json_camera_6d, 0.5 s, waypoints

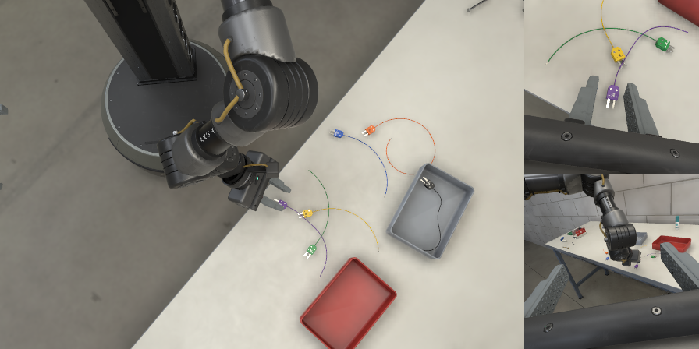R -410 -42 685, 100 -3 7, 4 98 -20, 110. L 40 50 968, 63 40 67, -38 91 -18, 32. Camera 1855, -1 -20 -98
{"right": {"position": [-0.410, -0.042, 0.685], "rotation": [0.062, -0.202, -0.977, 0.042, 0.979, -0.200], "gripper": 0.110}, "left": {"position": [0.040, 0.050, 0.968], "rotation": [0.678, 0.138, -0.722, -0.381, 0.906, -0.184], "gripper": 0.032}}

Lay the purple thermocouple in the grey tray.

{"right": {"position": [-0.409, -0.042, 0.685], "rotation": [0.062, -0.202, -0.977, 0.043, 0.979, -0.200], "gripper": 0.110}, "left": {"position": [0.046, 0.063, 0.995], "rotation": [0.678, 0.138, -0.722, -0.381, 0.906, -0.185], "gripper": 0.032}}
